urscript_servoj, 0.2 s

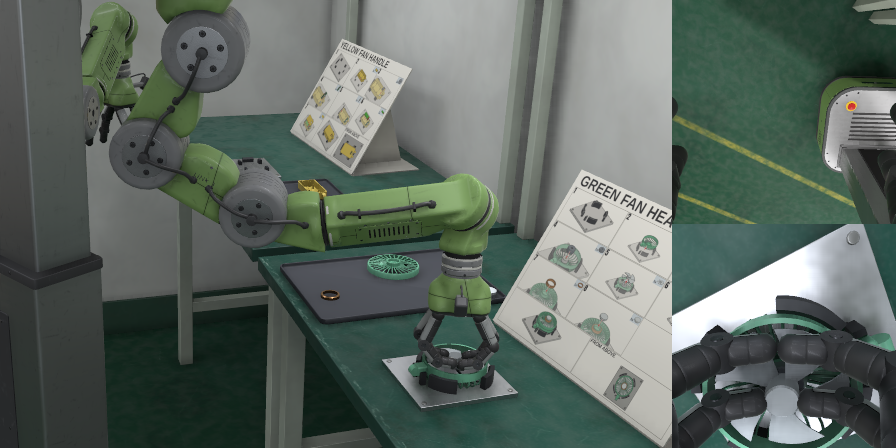R joints 50 -29 77 52 130 124 -39, 300 -502 30, -9 -9 -99, -58 81 -2, 0, tips 19 -11 128, 18 5 127, -18 15 127, -18 -18 128. L joints 35 -20 86 52 109 161 164, 405 427 155, 0 0 -100, 0 -100 0, 126, tips 18 74 147, 18 -74 147, -18 -74 147, -18 74 147. Torso joints 710. Base. Camera -843 -1190 745, 73 59 -35, 64 -76 5
servoj([0.8645, -0.5007, 1.3375, 0.9030, 2.2644, 2.1561, -0.6850]) # right
rq_move(255) # right
set_thumb([0.019, -0.011, 0.128]) # right
set_index([0.018, 0.005, 0.127]) # right
set_middle([-0.018, 0.015, 0.127]) # right
set_ring([-0.018, -0.018, 0.128]) # right
servoj([0.6125, -0.3555, 1.4930, 0.9066, 1.9002, 2.8027, 2.8586]) # left
rq_move(0) # left
set_thumb([0.018, 0.074, 0.147]) # left
set_index([0.018, -0.074, 0.147]) # left
set_middle([-0.018, -0.074, 0.147]) # left
set_ring([-0.018, 0.074, 0.147]) # left
set_torso([0.710])
set_base([0.000, 0.000, 0.0000])

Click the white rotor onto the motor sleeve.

servoj([0.8547, -0.5016, 1.3479, 0.8920, 2.2405, 2.1755, -0.6916]) # right
rq_move(249) # right
set_thumb([0.019, -0.012, 0.128]) # right
set_index([0.018, 0.007, 0.128]) # right
set_middle([-0.018, 0.009, 0.127]) # right
set_ring([-0.018, -0.008, 0.127]) # right
servoj([0.6122, -0.3559, 1.4981, 0.9026, 1.8979, 2.8050, 2.8567]) # left
set_base([0.000, 0.000, 0.0002])
